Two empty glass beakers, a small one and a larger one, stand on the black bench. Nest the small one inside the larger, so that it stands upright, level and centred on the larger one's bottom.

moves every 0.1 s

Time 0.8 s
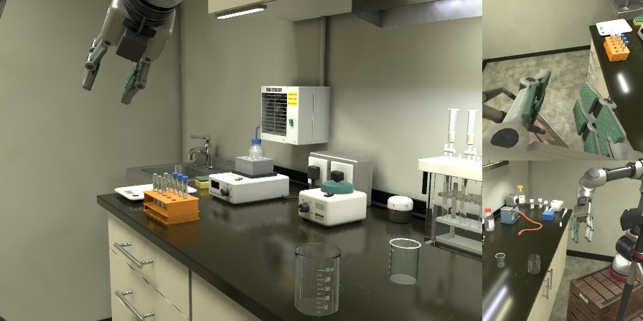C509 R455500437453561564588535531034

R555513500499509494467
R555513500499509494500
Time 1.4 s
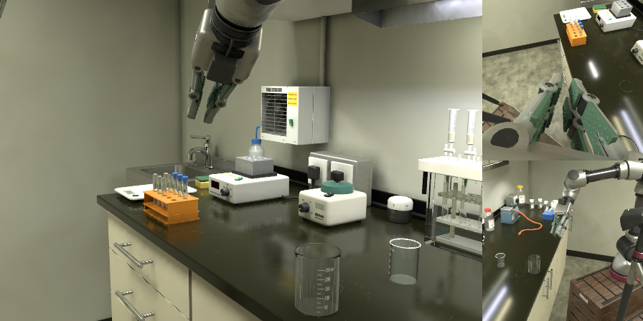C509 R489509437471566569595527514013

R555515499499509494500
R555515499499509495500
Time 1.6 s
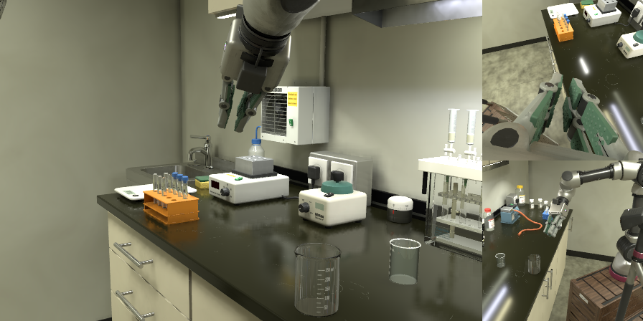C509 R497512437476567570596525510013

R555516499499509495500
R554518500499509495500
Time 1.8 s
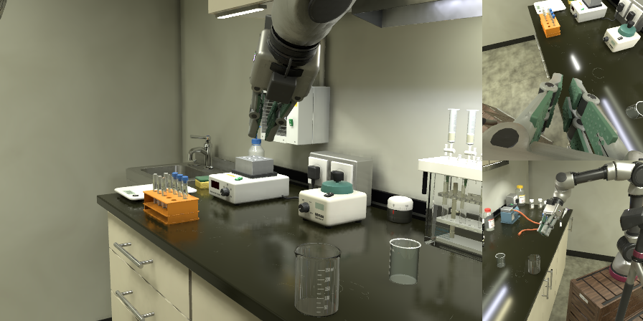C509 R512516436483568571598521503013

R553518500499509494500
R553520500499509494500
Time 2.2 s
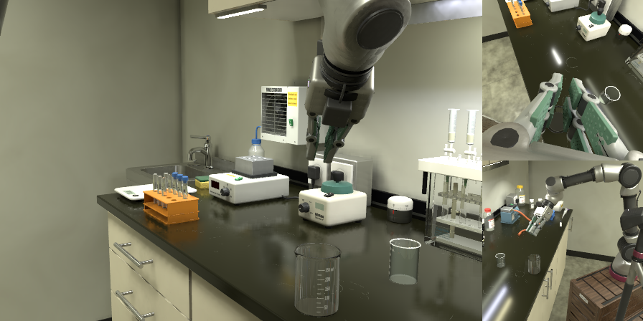C509 R534524436496570571599514491013

R552523502499509495500
R550527503499509494500
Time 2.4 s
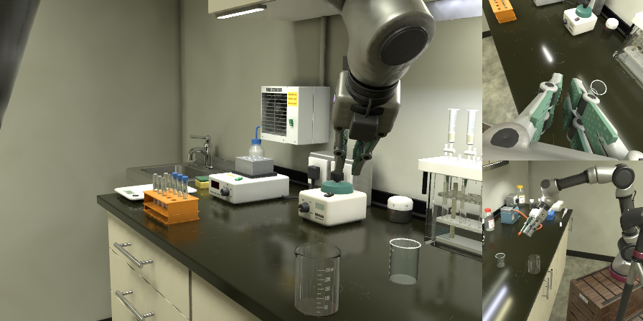C509 R542528437501571571598512487013

R549529503500509494500
R546532505500509495500
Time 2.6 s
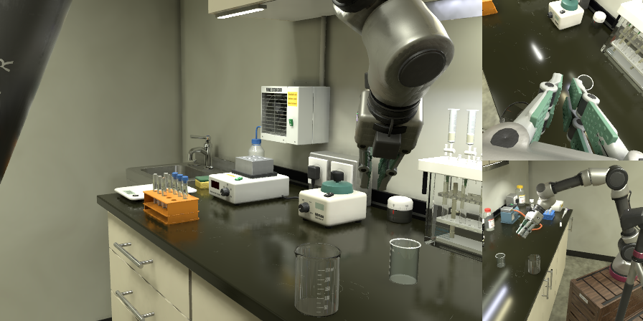C509 R554536438509570570598508480013

R543536507499509495500
R534537509499508495500
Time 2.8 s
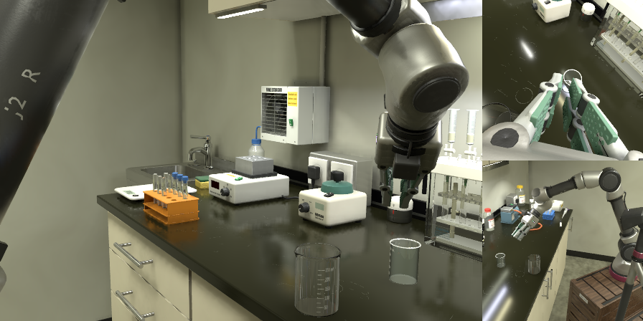C509 R561542439513571569597506475013

R524536509499507495500
R515530508500506496500
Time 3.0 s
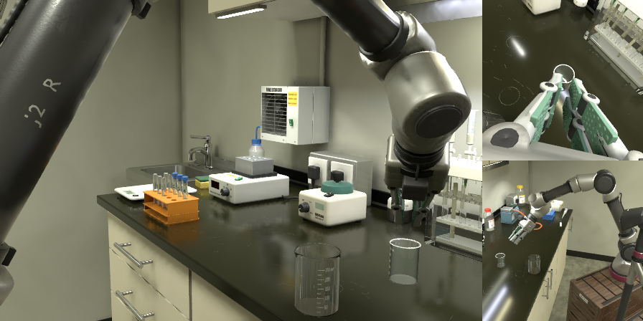C509 R568551441520571568595502470013

R507523508500505497500
R502513505
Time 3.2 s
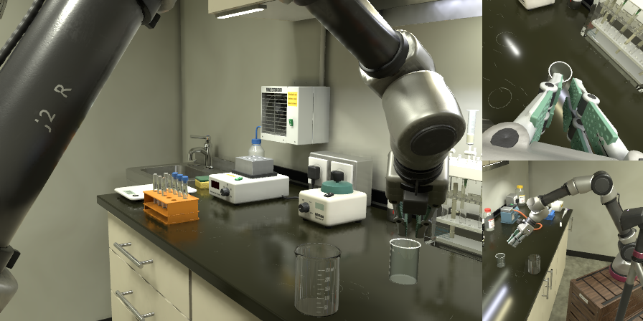C509 R569556442523570567594501467013

R499505502
hold
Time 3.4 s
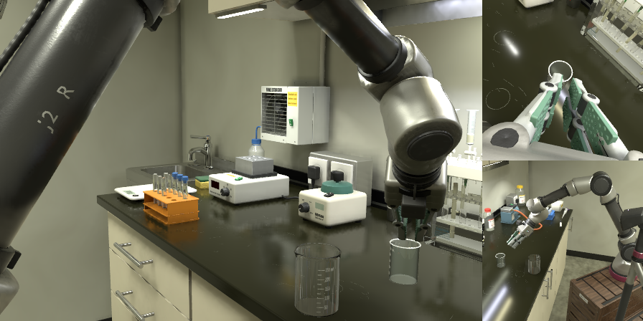C509 R569556443523570567594501467013

R499498499500500499500
hold
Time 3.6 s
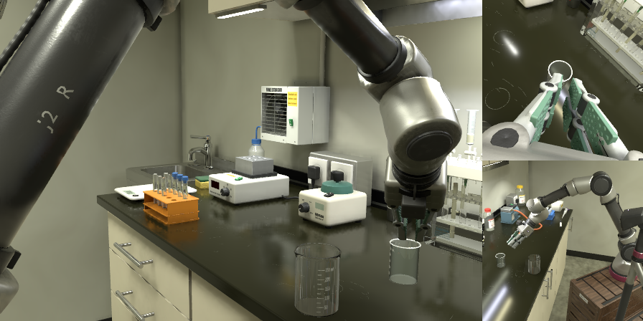C509 R569556443524570567594500467013

hold
R500499506
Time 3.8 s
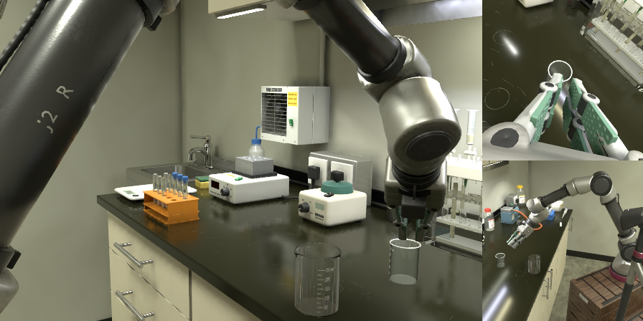C509 R569556443524570567594500467013

R503500516
R506502528
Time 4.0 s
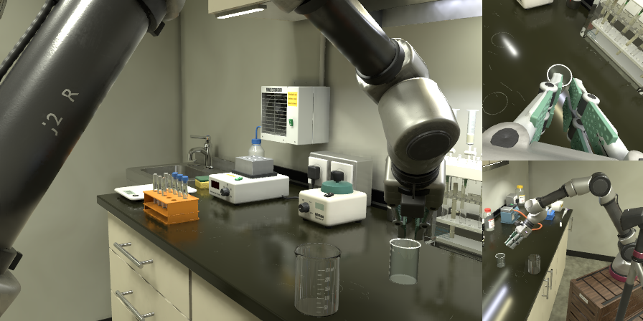C509 R570557445524570567594500467013

R507504537
R507506538
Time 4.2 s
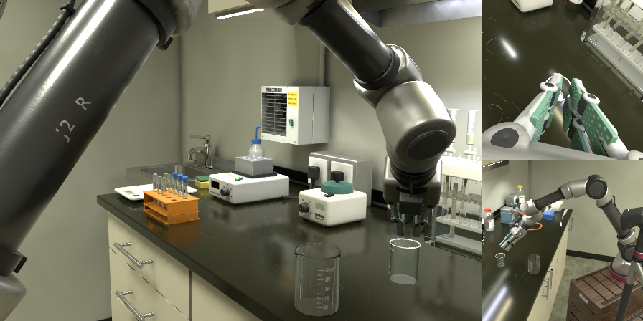C509 R572558455523571567594500467013

R506507532
R505507522
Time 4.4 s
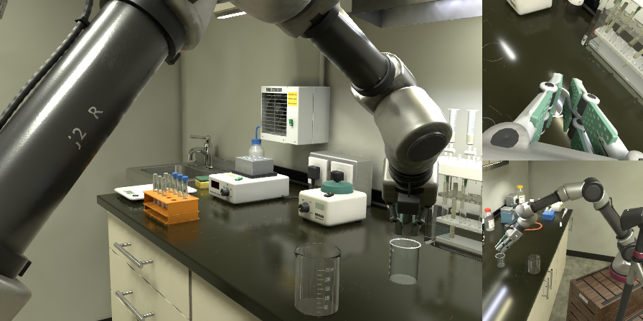C509 R573560460523571567594500467013

R502506514
R501503507
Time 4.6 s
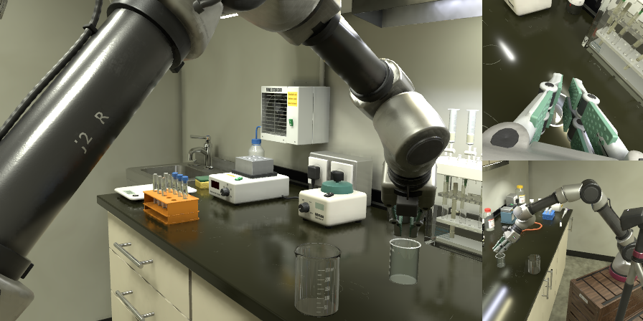C509 R574561463523570567594500467013

hold
hold
hold
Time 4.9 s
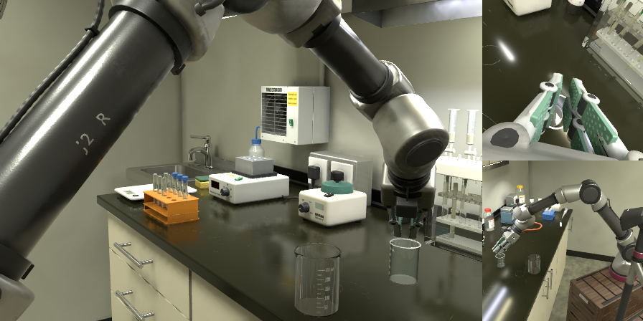C509 R574562464524570567594500467013

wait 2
R498496498
hold
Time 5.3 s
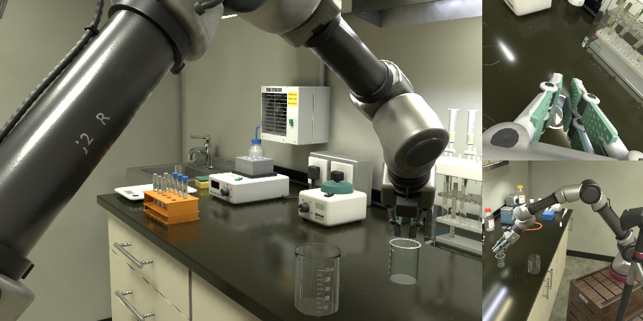C509 R574561464524570567594500467013

hold
hold
R499503499
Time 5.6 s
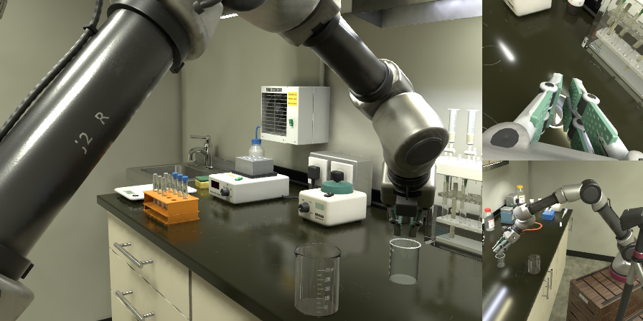C509 R574561464524570567594500467013

R500508499
R500509499
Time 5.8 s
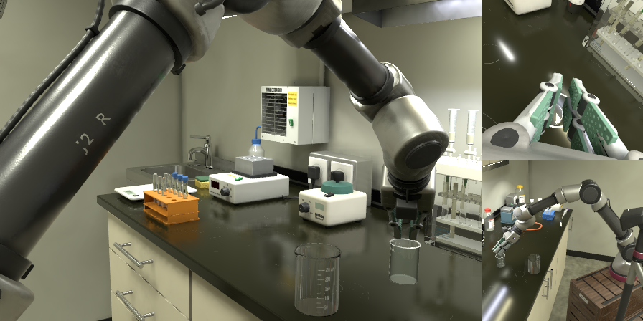C509 R574563464524570567594500467013

R499505499
hold
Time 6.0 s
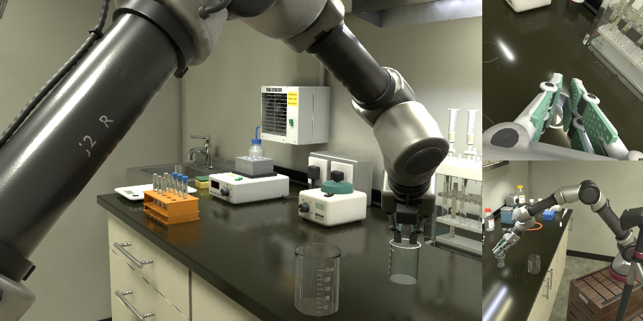C509 R574565464524570567594500467013

hold
hold
R499499499
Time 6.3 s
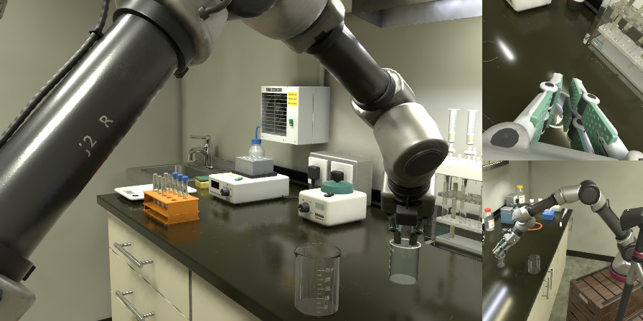C509 R574565463524570567594500467013

hold
R500499499
